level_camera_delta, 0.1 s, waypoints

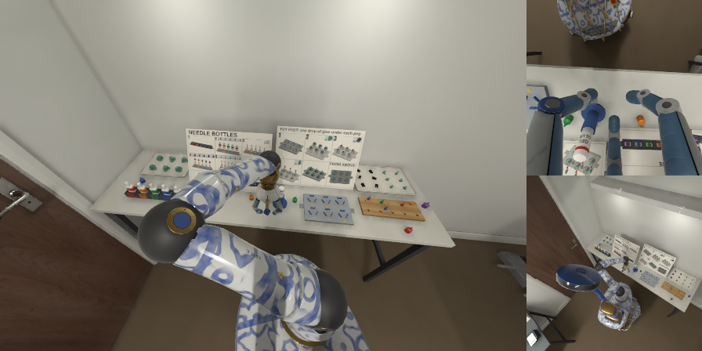R 16 615 396, -1 100 0, -84 -1 54, 45, tips 0 -35 147, 24 14 147, -24 14 147. Base. Camera 1508, 0 73 69, 100 0 0

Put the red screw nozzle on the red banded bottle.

R555502496498502499489t500503499i493496498m507496498 B500500500
